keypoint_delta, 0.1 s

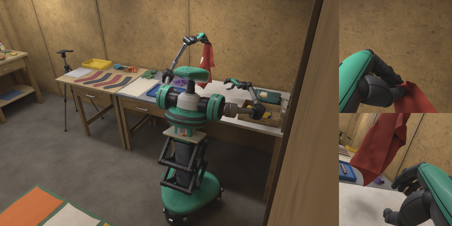R 453 996 2000, -58 69 44, -32 -68 66, 41, tips 16 22 124, 21 76 125, 4 78 125, -13 78 122, -27 80 110. L 289 628 2130, 64 66 38, -37 71 -60, 0, tips 16 -38 125, 22 -49 125, 5 -48 125, -13 -47 121, -27 -49 109. Base. Camera 1164, -3 53 85, 100 5 0

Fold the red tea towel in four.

R506503503486496490494492503t499494501i500502501m500499501r500500500l500500500 L495500511511501474513497483t504468484i497519491m500507496l500500500
